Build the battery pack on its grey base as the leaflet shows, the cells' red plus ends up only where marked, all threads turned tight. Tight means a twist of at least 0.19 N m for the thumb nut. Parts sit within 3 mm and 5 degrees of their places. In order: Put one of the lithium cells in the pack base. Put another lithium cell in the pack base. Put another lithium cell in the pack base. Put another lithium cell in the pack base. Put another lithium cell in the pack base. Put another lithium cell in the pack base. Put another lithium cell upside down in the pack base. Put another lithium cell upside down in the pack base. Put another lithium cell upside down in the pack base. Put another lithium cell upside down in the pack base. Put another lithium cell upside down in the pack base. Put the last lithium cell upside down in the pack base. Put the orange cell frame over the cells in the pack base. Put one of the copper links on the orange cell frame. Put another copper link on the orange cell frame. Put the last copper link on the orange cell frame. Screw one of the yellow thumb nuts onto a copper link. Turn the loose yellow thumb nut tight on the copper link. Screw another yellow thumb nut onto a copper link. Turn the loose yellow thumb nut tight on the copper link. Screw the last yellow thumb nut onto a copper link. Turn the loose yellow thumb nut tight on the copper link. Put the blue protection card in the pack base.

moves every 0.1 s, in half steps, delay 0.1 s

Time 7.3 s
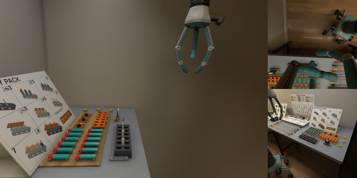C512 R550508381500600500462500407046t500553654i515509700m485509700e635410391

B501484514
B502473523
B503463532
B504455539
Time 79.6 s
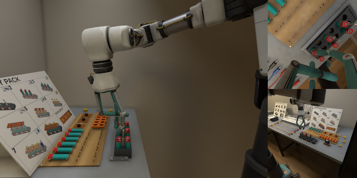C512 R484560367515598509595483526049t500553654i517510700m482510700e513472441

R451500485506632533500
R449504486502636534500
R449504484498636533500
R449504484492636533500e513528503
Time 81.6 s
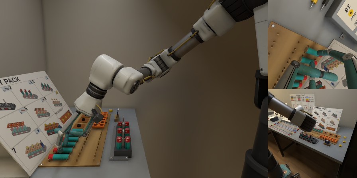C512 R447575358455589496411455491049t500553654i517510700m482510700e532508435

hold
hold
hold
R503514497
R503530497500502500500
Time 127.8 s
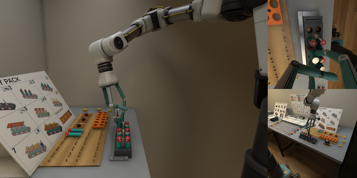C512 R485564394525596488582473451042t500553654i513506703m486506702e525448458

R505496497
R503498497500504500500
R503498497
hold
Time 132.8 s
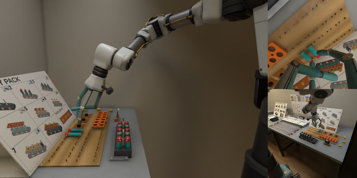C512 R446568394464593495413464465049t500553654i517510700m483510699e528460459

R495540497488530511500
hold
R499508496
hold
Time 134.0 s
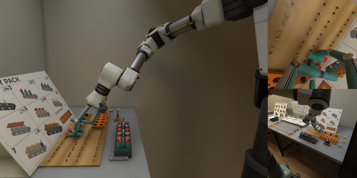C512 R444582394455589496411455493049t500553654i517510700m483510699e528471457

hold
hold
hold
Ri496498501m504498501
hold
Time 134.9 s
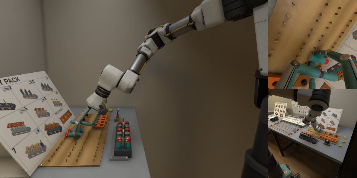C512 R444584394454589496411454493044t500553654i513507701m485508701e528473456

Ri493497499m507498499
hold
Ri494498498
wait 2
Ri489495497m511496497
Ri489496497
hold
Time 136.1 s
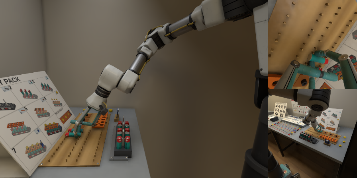C512 R444584394454589496411454493042t500553654i512506701m485507702e528473456

hold
hold
R502476500e499484504
R502454500502496500500e503468512
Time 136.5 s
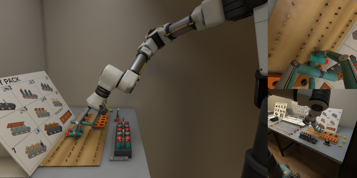C512 R444584394454589496411454493042t500553654i512507701m485507702e528473456

R507434504514472499500
R516428506529442499500
R526438512545410499500
R530452513555388499500
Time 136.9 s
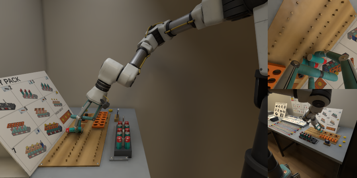C512 R445576395455589496413456480042t500553654i511507701m484505702e529467458

R533462517559376498500e513454517
R533466517561368497500e516468517
R535468516559366498500e526474522
R535470518559364498500e528480522
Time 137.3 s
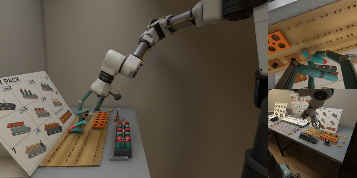C512 R449570397458591496438468428042t500553654i511507701m484505702e531459461

R537476518557364496500e528486520
R538482519557364496500e530488521
R538490521555362497500e530494519
R539498523553362497500e530494519
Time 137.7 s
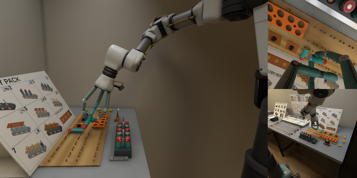C512 R455566400464593496513501401042t500553654i511507701m484505702e535456464

R539506523550360496500e527500516
R536512522549360496500e524500515
R536516520546360495500e524508513
R536518520542366496500
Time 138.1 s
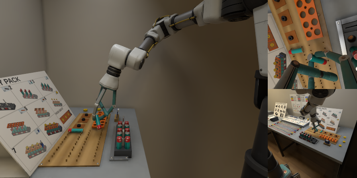C512 R461567404468595497571522433042t500553654i511507701m484505702e539456467

R537522516532396496500
R536524512522430499500
R528520505
hold
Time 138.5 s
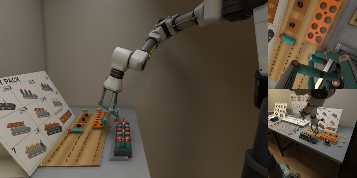C512 R467571407472596497596528501042t500553654i511507701m484505702e541457468

hold
R503498497500498500500
hold
hold
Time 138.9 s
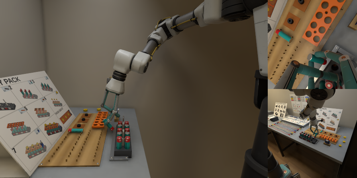C512 R469572408473596497596528508042t500553654i511507701m484505702e542457468

hold
R510496500
R516496500501500498500
R519490501504500483500
R516486500504500466500
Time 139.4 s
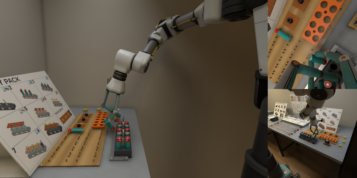C512 R470572408473596497596527508042t500553654i511507701m484505702e543457469

R510480500506500451500
R509482496506500443500
R511482495506500441500
R513486495505500439500
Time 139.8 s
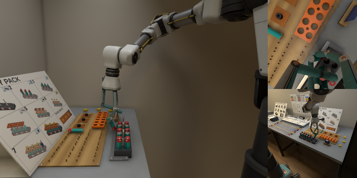C512 R473571408498600500600502508042t500553654i510508701m484504702e535454465

R516490496505500439500
R514488497504500443500
R511472495504500458500
R507450494502504477500e476482477
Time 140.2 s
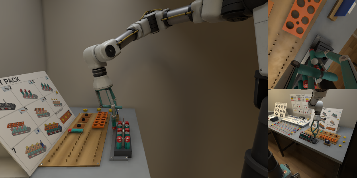C512 R477569409529596503595471508042t500553654i510508701m484504702e522452454

R512438497507522494500e509470510
R519438501512544507500e531470532
R528458505518570514500e550480545
R532474506519588520500e565486554
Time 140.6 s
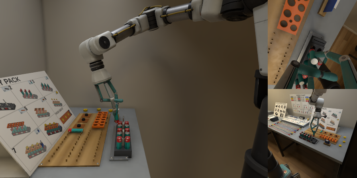C512 R478561408534594502594466499042t500553654i510508701m484504702e520449453

R534488506519600520500e567494553
R536494503517604520500e571498553
R538496503513608519500e577504553
R538496503511608518500
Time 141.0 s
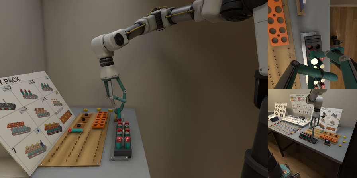C512 R483559409522597497580480444042t500553654i510508701m484504702e530447462

R538496505506610515500
R538498505503610514500
R536498505501610512500
R536500505499610511500
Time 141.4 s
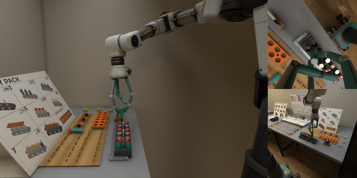C512 R488559410510599491536488408042t500553654i510508701m484504702e543448469

R536500503494608510500
R536504503492604508500
R528514503491578506500
R521526501495550503500
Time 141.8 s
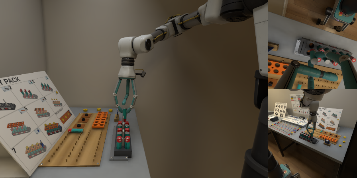C512 R492560411498599486481486403042t500553654i510508701m484504702e557451475

R510526500
R506518499
hold
hold
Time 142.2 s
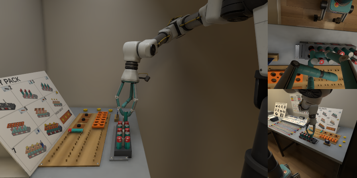C512 R494563411495599485466484407042t500553654i510508701m484504702e561453476

hold
hold
R505504497506502500500
R509508494511502501500
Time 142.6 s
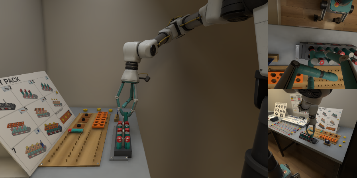C512 R494564411495599485466484407042t500553654i510508701m484504702e561453476

R509512494511500501500
R505510495
R503512497504500501500
R503514497
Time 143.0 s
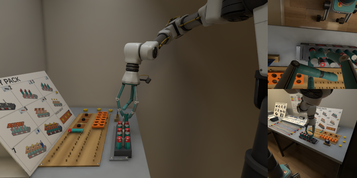C512 R495565411494599490466489407042t500553654i510508701m484504702e558454475

R503520497
R503524497
R501528498
R502528500
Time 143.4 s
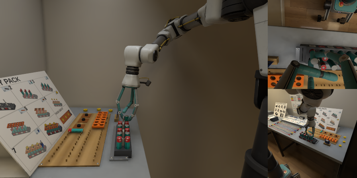C512 R495569411494599491466490407042t500553654i510508701m484504702e557454475

R501520498
hold
hold
hold
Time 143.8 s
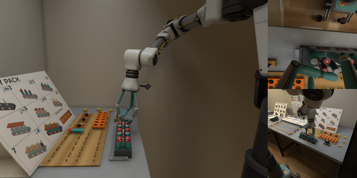C512 R495572411494599491466490407042t500553654i510508701m484504702e555455474

hold
Ri506503500m496502500
Ri505503499m495503500
Ri505503499m494503500
Ri503501500m498502500
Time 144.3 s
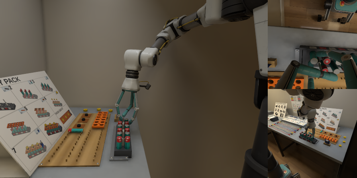C512 R495573411494599491466490407048t500553654i514510700m481506702e555455474

Ri502500500m502502499
Ri501499500m503502498
Rm502502498
Ri500499499m501501499
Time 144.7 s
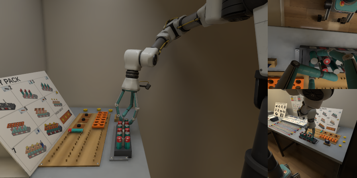C512 R495573411494599491466490407049t500553654i517510700m482509700e555455474

Rm501501499
hold
Ri501500500
hold
hold
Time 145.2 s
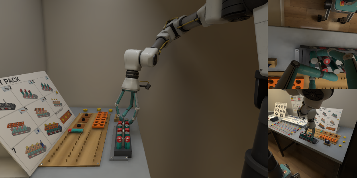C512 R495573411494599491466490407048t500553654i517510699m483510699e555455474

hold
R504474499
R501448498
R497414497500502500500
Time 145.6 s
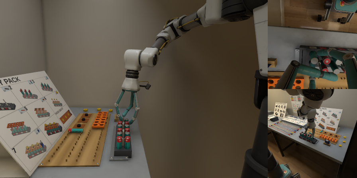C512 R495572411494599491466490407049t500553654i517510699m483510699e555455474

R486400493499508502500
R452424489498528507500
R418462483497552513500
R388496478494570518500e439502478
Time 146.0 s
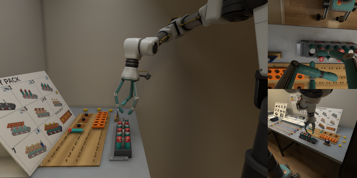C512 R492559410492599491462488408049t500553654i517510699m483510699e559453475

R374512475493578520500e427504473
R372518474487578524500
R372520476485578524500
R372520476482578525500
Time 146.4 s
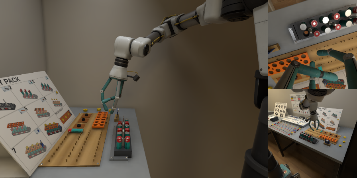C512 R473560407480598493431481430049t500553654i517510699m483510699e548453471

R377528477480578526500
R389550478476576527500
R411572481474572527500
R443578487478554520500
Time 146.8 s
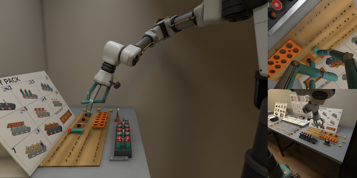C512 R451564405464593495412465467049t500553654i517510699m483510699e538459466

R469568493485534514500
R489546497
Re497510495
R501510498
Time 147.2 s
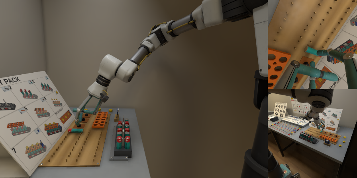C512 R443575403455589496411455492049t500553654i517510699m483510699e534467462

hold
hold
hold
hold
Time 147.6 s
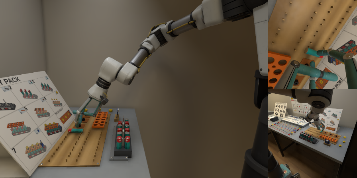C512 R443577403455589496411455493049t500553654i517510699m483510699e533467461

R503510497
R503524497
R505538497
R504540499
R506530499
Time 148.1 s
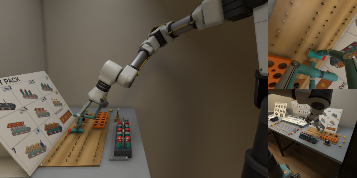C512 R443581403455589496411455493049t500553654i517510699m483510699e533469461

hold
hold
hold
hold
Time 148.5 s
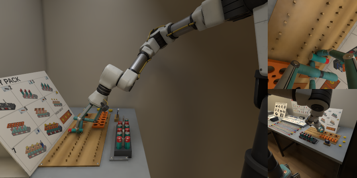C512 R443584403455589496411455493049t500553654i517510699m483510699e532471460

Ri496498501m504498501
hold
Ri495498501m504498501
Ri495497500m506497500
Ri494497500
Ri493497499m506497499
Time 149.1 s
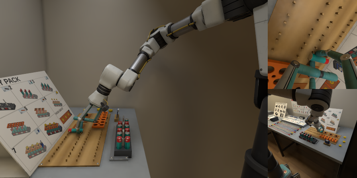C512 R443584403455589496411454493044t500553654i515508701m486507701e532471460

Rm507497499
hold
hold
R501476498
R503452497504496499500
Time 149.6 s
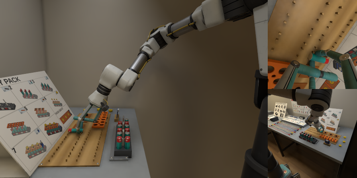C512 R443584403455589496411454493043t500553654i514507702m487507702e532471460

R508434500514472499500
R517430502531444499500
R525440502545412497500e506440517
R532452502555388497500e500444510
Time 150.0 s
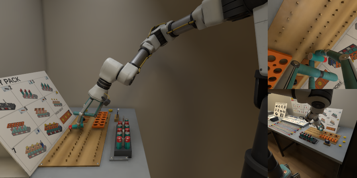C512 R444576403455589496413456480042t500553654i514506702m487505702e534467462

R532462502559374498500e505452511
R534466504561368495500e512462514
R534470504559366496500e516472515
R536470503559364496500e518476514
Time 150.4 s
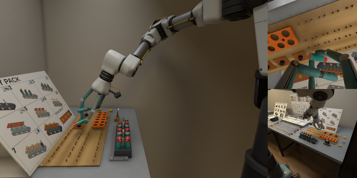C512 R449570404459591497444472422042t500553654i514506702m487505702e534459464

R538476505557364496500e522486515
R540480504555362497500e522486515
R540490504554362495500e522498513
R540498504552362495500
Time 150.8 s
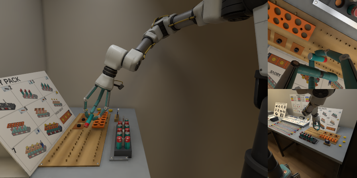C512 R455566405464593497513502401042t500553654i514506702m487505702e537456466

R540506504550362496500e519506510
R540514504549360496500e517502510
R538516505546360495500e515502509
R538520505542366496500e514508507
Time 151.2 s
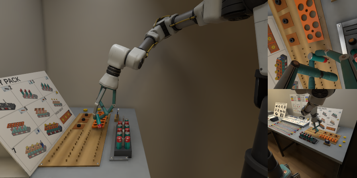C512 R461567406468595498576524440042t500553654i514506702m487505702e540456467

R538522505532396496500
R538526503522432497500
R529520501512464499500
hold
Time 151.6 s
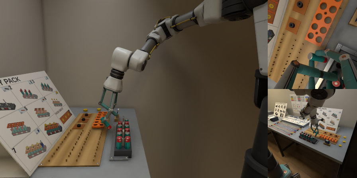C512 R466570407472596498596528496042t500553654i514506702m487505702e541457468

hold
hold
hold
R511496501498500500500
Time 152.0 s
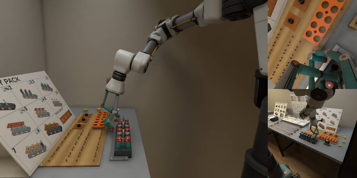C512 R469572407473596498596528508042t500553654i514506702m487505702e542458468

R519492501499500496500
R519488503501500479500
R515484502504500460500
R508482500504500443500
